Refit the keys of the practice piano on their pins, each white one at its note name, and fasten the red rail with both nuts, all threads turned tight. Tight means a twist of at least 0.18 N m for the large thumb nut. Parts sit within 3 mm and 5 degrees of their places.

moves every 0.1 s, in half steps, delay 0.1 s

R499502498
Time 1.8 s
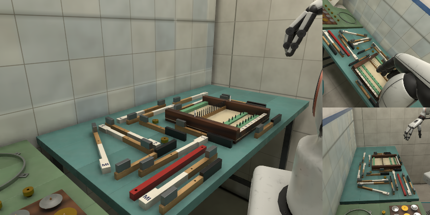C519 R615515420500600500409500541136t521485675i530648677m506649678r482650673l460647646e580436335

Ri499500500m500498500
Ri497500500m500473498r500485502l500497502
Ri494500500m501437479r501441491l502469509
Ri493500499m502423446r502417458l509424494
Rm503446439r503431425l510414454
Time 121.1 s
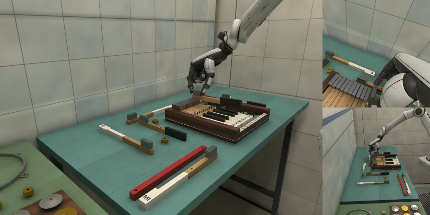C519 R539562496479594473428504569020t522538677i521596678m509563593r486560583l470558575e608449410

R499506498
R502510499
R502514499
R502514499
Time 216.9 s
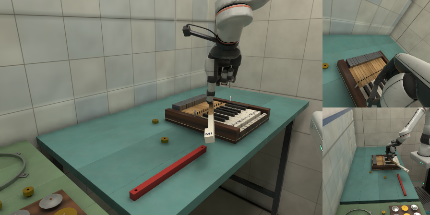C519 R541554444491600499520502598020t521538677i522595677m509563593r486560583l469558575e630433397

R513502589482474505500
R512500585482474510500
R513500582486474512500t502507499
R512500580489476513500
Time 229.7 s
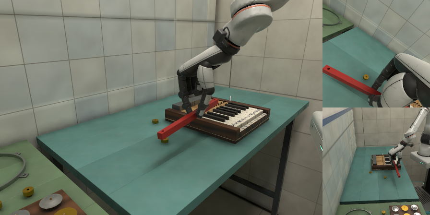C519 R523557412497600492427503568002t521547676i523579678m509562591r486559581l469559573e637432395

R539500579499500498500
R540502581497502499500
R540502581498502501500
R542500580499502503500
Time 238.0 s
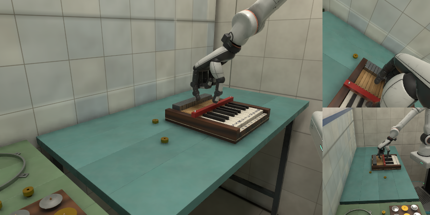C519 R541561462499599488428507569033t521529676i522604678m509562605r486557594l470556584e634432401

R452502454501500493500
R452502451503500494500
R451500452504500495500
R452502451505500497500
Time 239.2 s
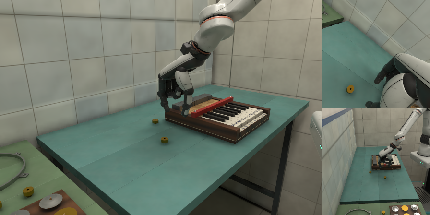C519 R509563431503600500428503570033t521529676i522604678m509562605r486557594l470556584e617435399

R462552460505500509500
R475556471502500508500
R486550483
R495534491
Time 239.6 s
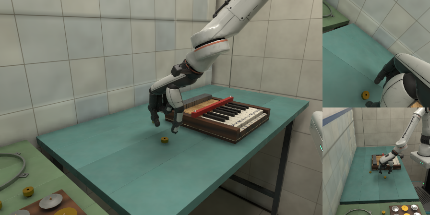C519 R502574423498600502428497570033t521529676i522604678m509562605r486557594l470556584e606440397

R499518498
R501508502
hold
hold
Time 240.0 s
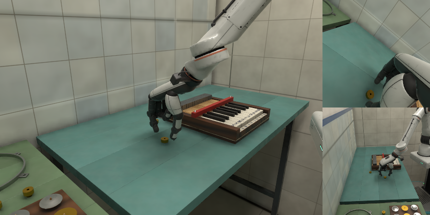C519 R501577423498600502428497570033t521529676i522604678m509562605r486557594l470556584e602441397

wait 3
R503500501
hold
hold
R501504502i500498499
R501508502t500505500i500494499
R504514503i500495500
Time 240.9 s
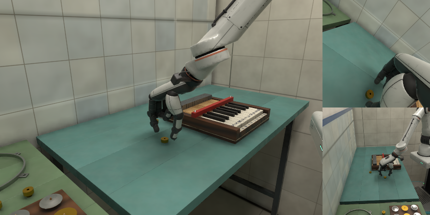C519 R501577423498600502428497570033t521529676i522604678m509562605r486557594l470556584e603441397

R503522501
R501528502t500503500i500496500
R500522500t500503500i500495500
R503512501501500502500t500503500i500495500
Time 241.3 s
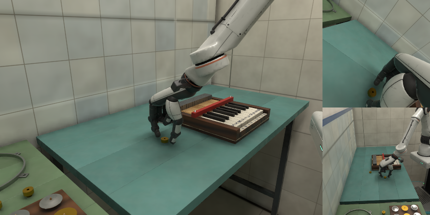C519 R501581423498600502428497570025t522534676i522599678m509562605r486557594l470556584e600443398

R503506501t499504500i499495500
Ri499495500
Rt500504500i500495500
Rt500504500i501494500
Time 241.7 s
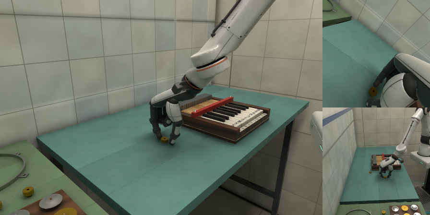C519 R502583423497600502428496570018t521537677i521592678m509562605r486557594l470556584e599443398

Rt500505500i501494500
Rt499505500i500494500
R500504500t500505500i500494500
Rt500505500i501494500
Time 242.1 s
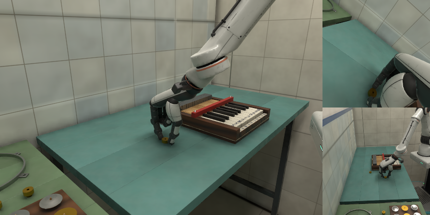C519 R502583423497600502428496570011t521541677i522585679m509562605r486557594l470556584e599443398

Rt500504499i500496499
Rt501509498i501491497m500500497r500500497l500500498
R501502502t502515496i502486495m500499495r500500496l501500496
R506494506t502518495i503485494m500500495r500500496l501501496
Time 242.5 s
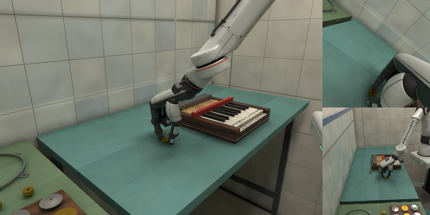C519 R502582423497600502428496570009t521542677i522582678m509562604r486557592l470556583e599443398

R515478515500504500500t502519495i503484495m500500495r500500496l501501496
R536450533500510500500m500500496r500500496l501501497
R556426551500516500500i502484495m500500496r500500496l500501497
R576418568500520500500i502483494m500500496r500501496l500501497
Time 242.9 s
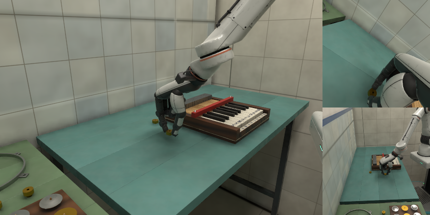C519 R507575428497600503432496573008t521543677i523583679m509562598r486557587l470557578e605440398

R586422578500522500500t502517495m500500496r499501496l500501497
R586444576499522498500m500500496r499501496l500501497
R573472565501520497500m500500496r499501496l500501497
R548496545501514497500
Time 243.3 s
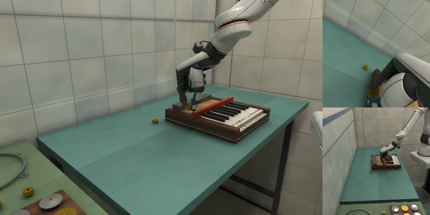C519 R524560444496600502444496583008t521543677i522582678m509562593r486558582l469558574e626433398

R527508524m500501497r500502498l500501499
R511514508501502497500
R504512503
R501508502m500501499r500502499
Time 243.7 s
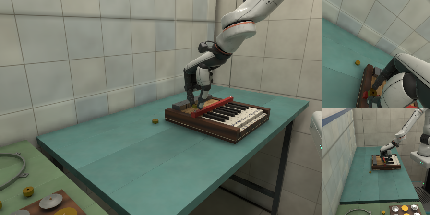C519 R530561448497600502448496585009t521543677i522582678m509563590r486560580l469559572e629433399

hold
R500502500
hold
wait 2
R499502503502500499500
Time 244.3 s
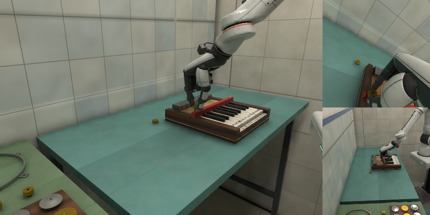C519 R530562448498600503448496586009t521543677i522582678m509564589r486561579l469560572e628433399

R498504505
R498504505501500497500
R498504505
hold
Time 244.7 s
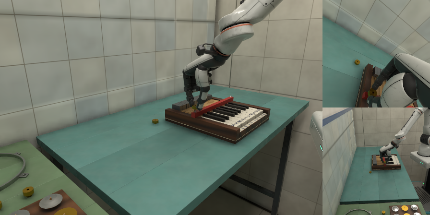C519 R529562449499600504448496586009t521543677i522582678m509564589r486561579l469560572e627433399

hold
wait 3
R502504499
R502506499
R500508500
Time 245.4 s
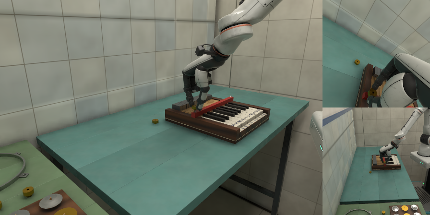C519 R529563450499600504448496586009t521543677i522582678m509564589r486561579l469560572e626433399

R500508500
R500510500
R502512499499500498500
hold
